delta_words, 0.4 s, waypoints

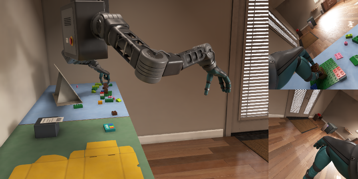R 385 314 1222, 0 100 0, 89 0 45, 96, tips 15 -12 123, 21 106 124, 4 106 125, -13 107 122. L -258 458 2158, 1 100 1, -100 1 -7, 16, tips 15 -24 124, 16 -65 126, 6 -45 62, -11 -43 56. Base. Camera 1334, -1 23 97, 100 3 0

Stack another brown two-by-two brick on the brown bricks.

L right 2 down 17 near 2 tipnear 1 ccw 1 close 15t501486497i502513496m500500500r500500500 B500500500
